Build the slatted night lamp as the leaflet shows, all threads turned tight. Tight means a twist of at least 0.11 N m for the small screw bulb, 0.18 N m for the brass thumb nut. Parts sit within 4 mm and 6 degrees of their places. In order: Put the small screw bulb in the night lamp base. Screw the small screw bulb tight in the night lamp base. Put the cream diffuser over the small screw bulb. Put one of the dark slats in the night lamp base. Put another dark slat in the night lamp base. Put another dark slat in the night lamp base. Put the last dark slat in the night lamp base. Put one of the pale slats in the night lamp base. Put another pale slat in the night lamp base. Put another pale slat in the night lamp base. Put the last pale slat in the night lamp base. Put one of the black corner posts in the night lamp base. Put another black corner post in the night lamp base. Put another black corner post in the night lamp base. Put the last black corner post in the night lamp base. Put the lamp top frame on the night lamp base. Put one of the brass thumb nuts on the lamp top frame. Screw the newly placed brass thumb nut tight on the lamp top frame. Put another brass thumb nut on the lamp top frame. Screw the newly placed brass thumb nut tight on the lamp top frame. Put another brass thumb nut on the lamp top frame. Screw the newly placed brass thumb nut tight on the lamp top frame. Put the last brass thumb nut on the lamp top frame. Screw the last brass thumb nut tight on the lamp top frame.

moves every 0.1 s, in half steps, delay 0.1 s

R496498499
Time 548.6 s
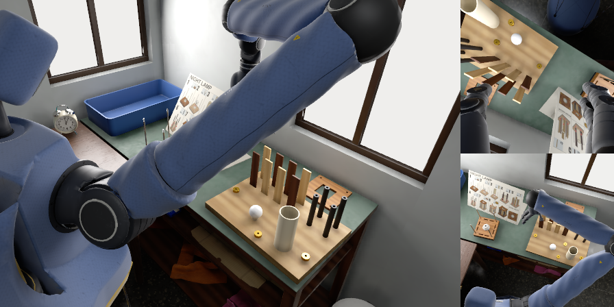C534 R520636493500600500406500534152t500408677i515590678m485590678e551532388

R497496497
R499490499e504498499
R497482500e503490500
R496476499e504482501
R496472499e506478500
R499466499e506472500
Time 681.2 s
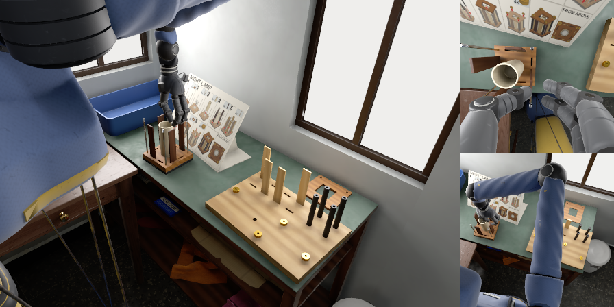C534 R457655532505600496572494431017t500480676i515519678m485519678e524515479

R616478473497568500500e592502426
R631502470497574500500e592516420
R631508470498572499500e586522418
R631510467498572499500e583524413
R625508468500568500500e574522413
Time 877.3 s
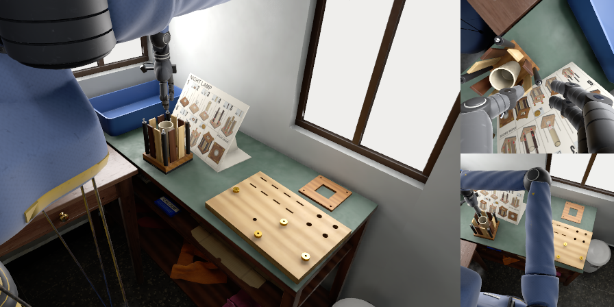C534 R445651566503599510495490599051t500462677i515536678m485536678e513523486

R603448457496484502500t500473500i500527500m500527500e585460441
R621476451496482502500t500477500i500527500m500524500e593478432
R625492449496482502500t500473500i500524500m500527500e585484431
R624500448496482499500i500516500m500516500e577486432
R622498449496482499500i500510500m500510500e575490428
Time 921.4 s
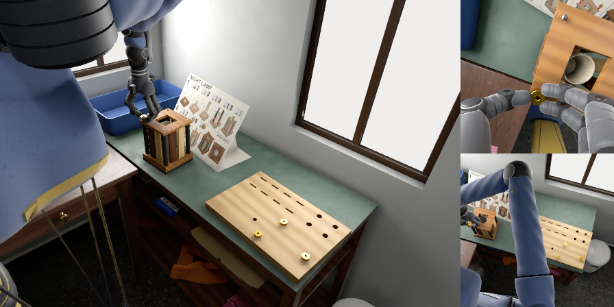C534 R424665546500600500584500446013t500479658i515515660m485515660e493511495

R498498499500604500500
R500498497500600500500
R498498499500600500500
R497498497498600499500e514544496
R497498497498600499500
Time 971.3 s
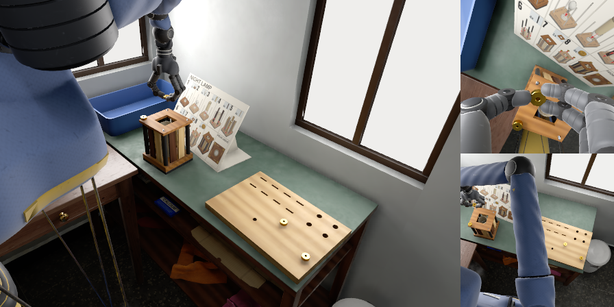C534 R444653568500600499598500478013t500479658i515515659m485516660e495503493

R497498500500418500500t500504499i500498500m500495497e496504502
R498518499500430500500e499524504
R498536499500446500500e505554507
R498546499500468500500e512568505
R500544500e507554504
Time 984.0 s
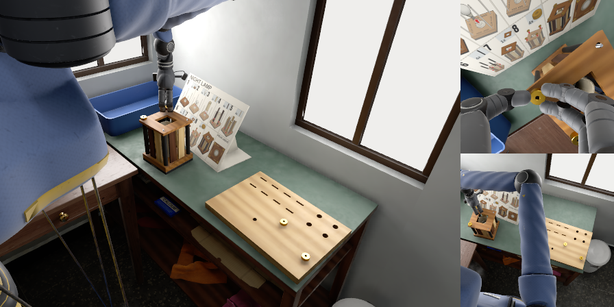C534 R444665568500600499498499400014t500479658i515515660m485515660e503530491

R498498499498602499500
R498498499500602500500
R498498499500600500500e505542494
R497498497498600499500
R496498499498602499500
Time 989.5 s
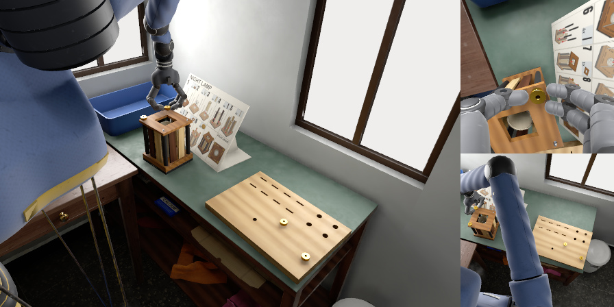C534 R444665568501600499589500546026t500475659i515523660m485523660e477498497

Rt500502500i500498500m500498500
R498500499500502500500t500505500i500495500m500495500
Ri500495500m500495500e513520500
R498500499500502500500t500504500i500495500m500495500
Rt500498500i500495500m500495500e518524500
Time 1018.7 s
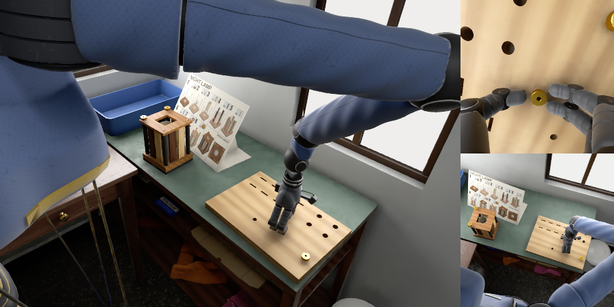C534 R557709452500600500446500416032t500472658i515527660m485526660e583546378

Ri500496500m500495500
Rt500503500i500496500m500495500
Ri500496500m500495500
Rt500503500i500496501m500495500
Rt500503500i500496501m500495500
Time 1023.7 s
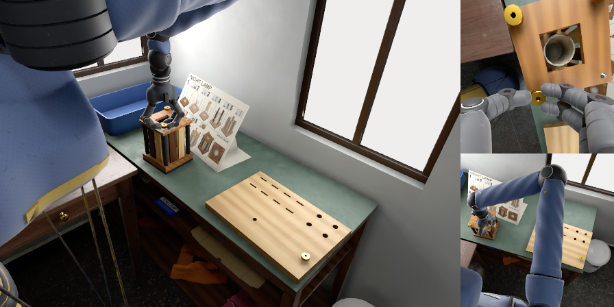C534 R447663526500600500587500550013t500480659i515515660m485516660e524517479

hold
hold
R497498500
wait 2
Rt500505498i500496498
R495502496t500504498m500496498
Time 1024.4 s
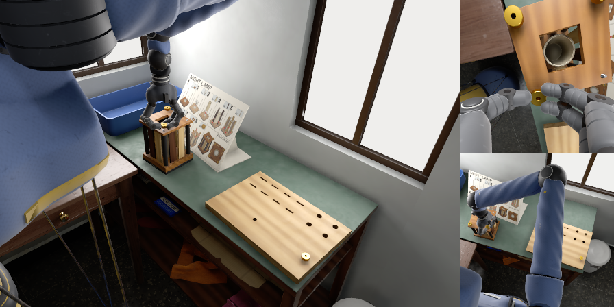C534 R447663526500600500587500550013t500480659i515515660m485516660e524517479

R494506495i500497498
R495506496500502500500
R497502497500510500500
R498500499500532500500t500503499
R497500500500554500500i500497499
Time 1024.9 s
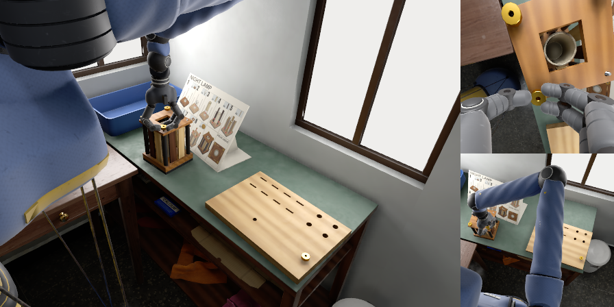C534 R446664526499600500590500544013t500480659i515515660m485516660e525519479

R497500500500564500500
R497500500500566500500t500504498
R497502500498564499500t500505498
R499500502498564499500
R497500500500564500500i500497498
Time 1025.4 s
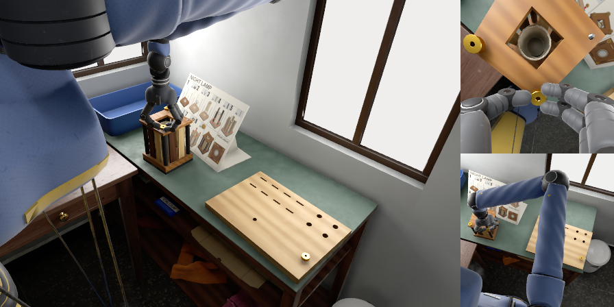C534 R446665526500600500599500486013t500480659i515515660m485516660e528526477

R498500499500564500500
R500500500500562500500
R500498500498562499500
R498500499498564499500
R498500499500564500500
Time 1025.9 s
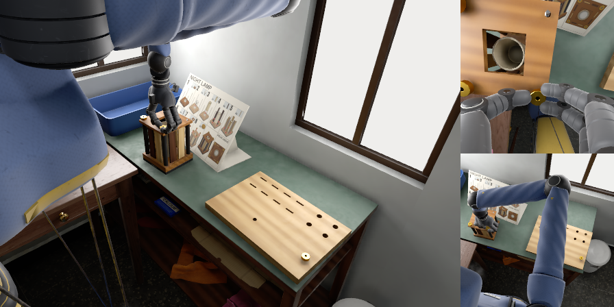C534 R446665526499600500573500432013t500479659i515515660m485515659e530534475

R500500500500564500500
R500502500500564500500
R500502497500562500500
R500500500498562499500
R500500500498564499500
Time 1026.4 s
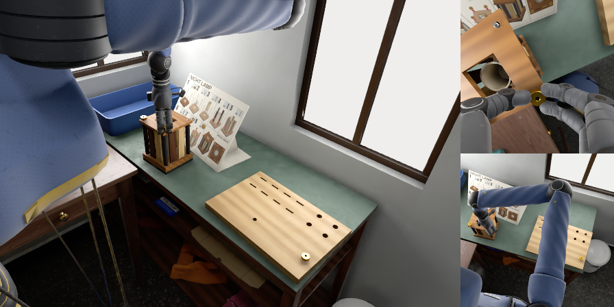C534 R446665526499600500521501402013t500479659i515514659m485515659e532541472

R498500499500564500500
R501500498500562500500
R501500498498562499500
R498502499498564499500
R498502499500564500500
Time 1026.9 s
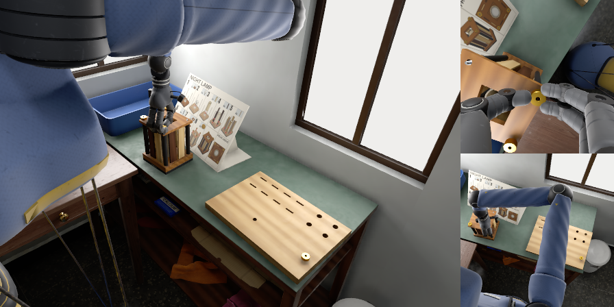C534 R447666526500600500456500410013t500480659i515515659m485515659e533549470

R501500498500564500500
R501500498500564500500
R500500497498564499500
R498500499498564499500
R498502499500564500500
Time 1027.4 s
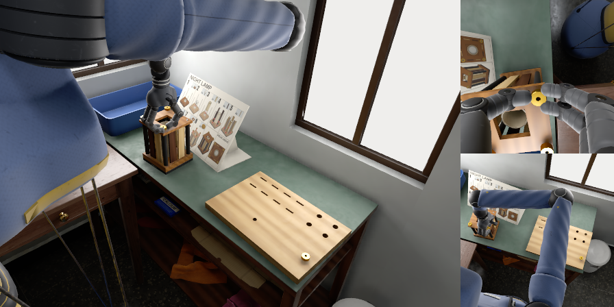C534 R447665526500600500416500446013t500480659i515515660m485516659e534554469

R500500497500562500500
R500500497500562500500
R498502499500564500500
R498500499500564500500
R498500499498562499500
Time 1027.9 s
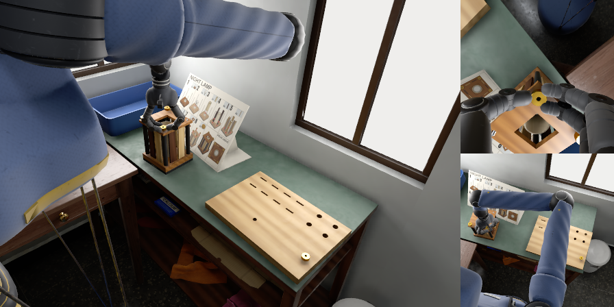C534 R447666526499600501400499504013t500481659i515515660m485516659e534559467

R498500499498562499500
R498500499500564500500
R498500499500564500500
R498500499500562500500
R498500499500564500500
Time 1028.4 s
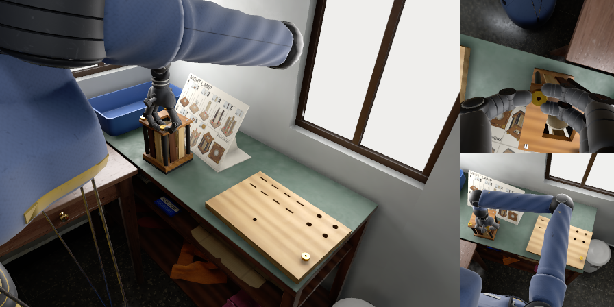C534 R447666525500600501424500565013t500481659i515516660m485516660e534565465

R499500502500564500500
R499500502499564502500
R500500500499564502500
R500500500500562500500
R499500502500562500500
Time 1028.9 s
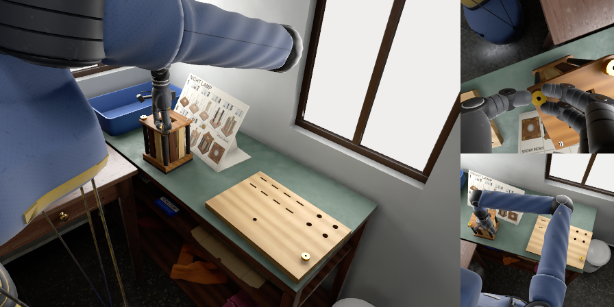C534 R446666525500600501474499597012t500481659i515516660m485516659e534566465

R499500502500564500500
R500500500500566500500
R500500500499566502500
R500500500499554502500
R500500500500528500500
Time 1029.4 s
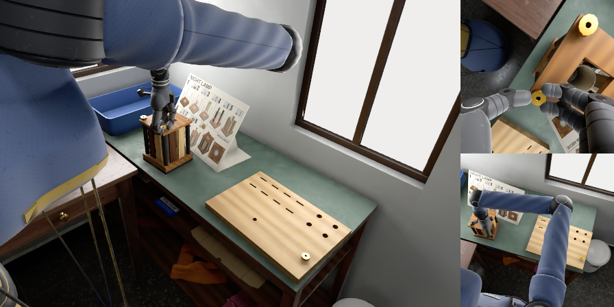C534 R446666525499600500532500595013t500480659i515515660m485515659e534566465

hold
hold
R498494499
R500490500e503476505
Re503476505
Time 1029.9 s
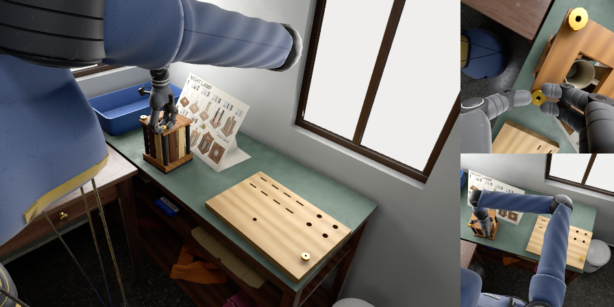C534 R446665525500600500535500594013t500480659i515515660m485515660e534564466

R500492500
Rt500506496i500497499m500497499
hold
Rt500504497i500497499m500498499
R500494500500496500500t500501499i500499499m500499499e502484504
R499492502500490500500t500499501i500501500m500501500e502464510
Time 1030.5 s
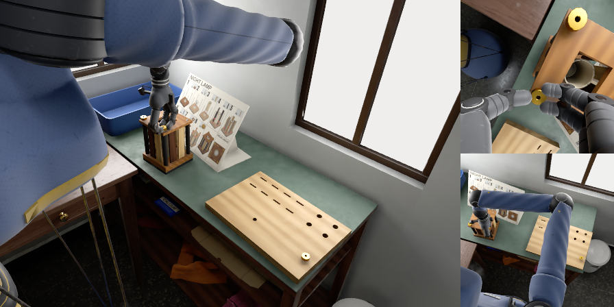C534 R446665525500600501535500594013t500480659i515516661m485515660e534563466

R497492500500466500500t500498500i500502499m500502499e500424521
R497494500500440500500t500497500i500503500m500504500e500416521
R497496500500420500500t500495500i500504500m500504500
R497496500500408500500t500492500i500508499m500508500
R497496500500404500500t500496499i500506499e500468506
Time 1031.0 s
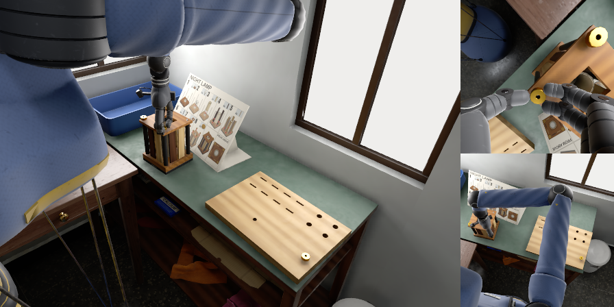C534 R446665525500600500495500600021t500476660i515519661m485519660e533548471

R497498500500404500500t500499499
R497498500500404500500e496468507
R496498499500406500500
R498496499500406500500t500501500e492466509
R498498499500404500500
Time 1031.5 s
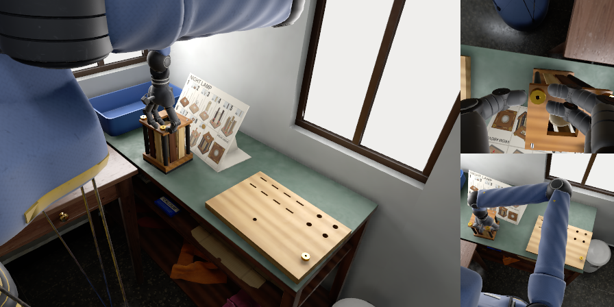C534 R446665526500600500418500558031t500472659i515525660m485525660e532539473

R496498499502402501500
R496498499503402500500
R498496499501408498500e497484503
R497496500500414500500
R497498500500410500500e491474508
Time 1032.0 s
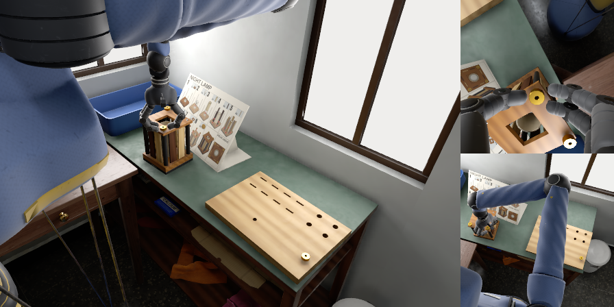C534 R446665525500600500407500464030t500473659i515525660m485525660e529531476

R497496500501404498500
R497498500501400498500e485460511
R496500499500400500500
R498496499500400500500e484458510
R500498497500402500500
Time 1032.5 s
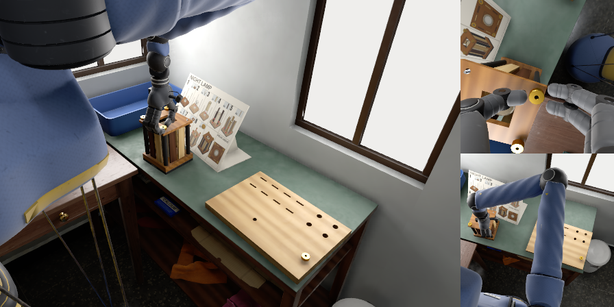C534 R446665526500600500472500404030t500473659i515525660m485525660e524519479

R497496500502400501500
R496498499500400500500e477464512
R498498499501400498500
R496498499500400500500e471460512
R496496499500402500500
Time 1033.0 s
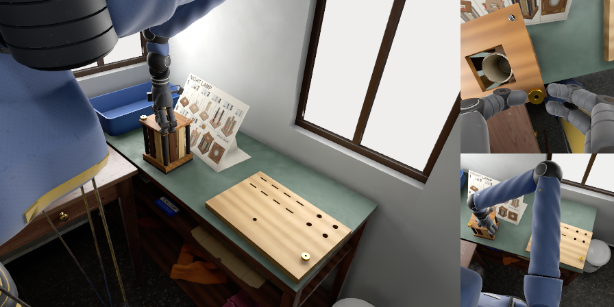C534 R447665526500600500555500416030t500473659i515525660m485525660e519511482

R498496499502400501500
R498498499502402501500e471462509
R498498499500400500500
R496498499500400500500
R497498500500400500500
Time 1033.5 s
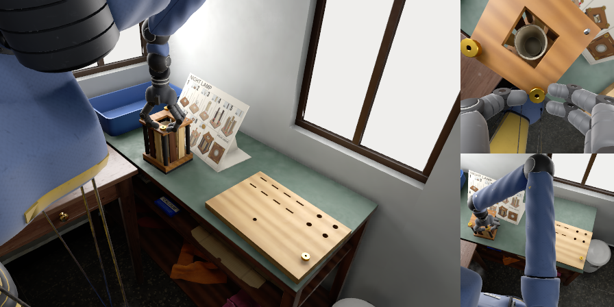C534 R446665525500600500600500505030t500473659i515525660m485525660e508497486

R497498500502408501500e483484504
R500496500503420500500e501496498
R498498499500444500500
R498498499500474500500
R496498499
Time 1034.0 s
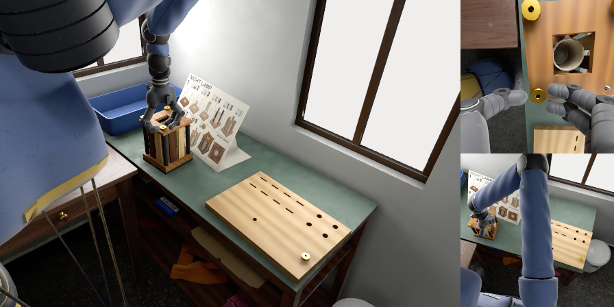C534 R447664526500600500573500568030t500473659i515525660m485525660e504493486

hold
Rt500501500
R497500500t500505500i500495501m500496501
R497500503500502500500i500495500
R497500503t500504500i500495500m500495500
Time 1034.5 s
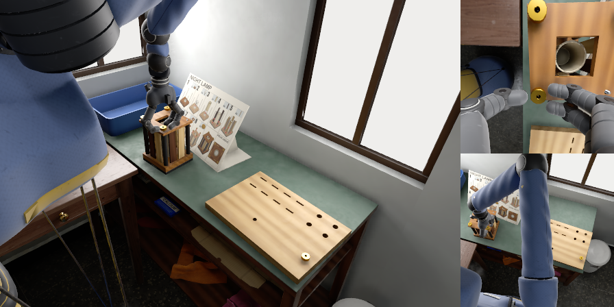C534 R446665526500600500572500569027t500474659i515524660m485525660e504493486

R497500500500502500500t500503500i500495500m500495500
Rt500498500i500495500m500495500
R497498500500504500500i500495500m500495500
Ri500495500m500498500
R496498499498502499500t500501499i500499499m500499499
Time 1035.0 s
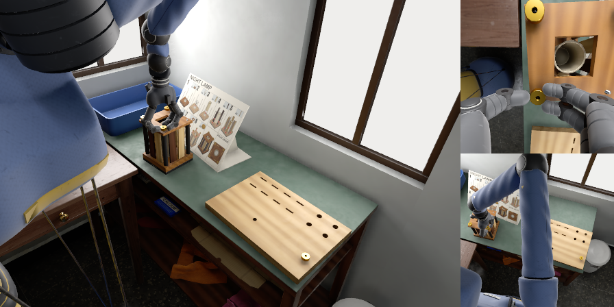C534 R446665526499600500574500567019t500476659i515517660m485518661e505494486

R496498499498522499500t500504499i500499499m500498499e515520497
R496498499500550500500t500505498i500498498m500497498e551554486
R498498499500576500500
R498498499500594500500m500496498
R498498499500602497500t500503499i500497499m500496499
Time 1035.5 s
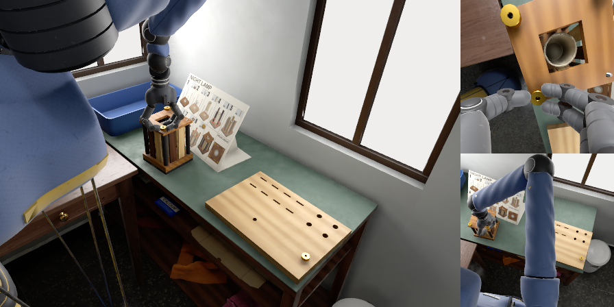C534 R446665526499600500596501530015t500479658i515515659m485517660e514504483

R497498497498600499500
R496498499500598500500t500504499i500497499m500496499
R496498499500598500500i500496499
R497498497498600499500m500496498
R497500497498598499500
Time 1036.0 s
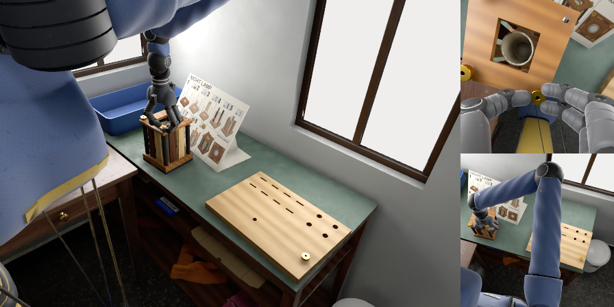C534 R446665526499600501585501447014t500479658i515515660m485516661e522515480

R496500499500598500500e520542488
R496498499500598500500
R496498499500598500500
R496500499499598502500e516542490
R494500500499598502500
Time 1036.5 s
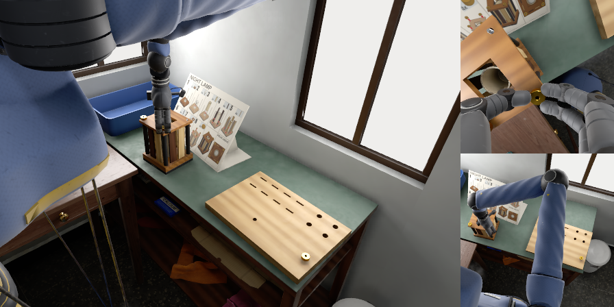C534 R447665526500600501508501400014t500479658i515515660m485516661e528526477

R494498500500596500500
R494498500498592499500e503524497
R494500500498586499500e501510498
R494498500500586500500
R496498502500590500500
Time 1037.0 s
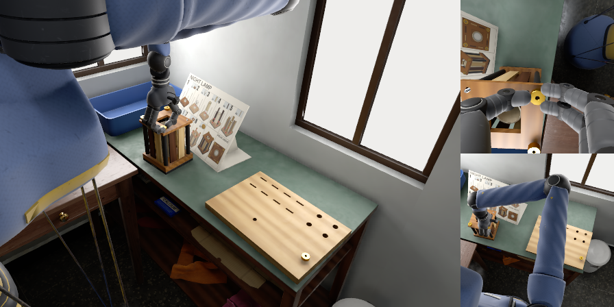C534 R447665526500600500427500431014t500479658i515515660m485516660e530533475

R496498502500594500500e509538489
R496498502500598500500
R496500502500598500500e510534488
R496498502500598500500
R497498503500598500500
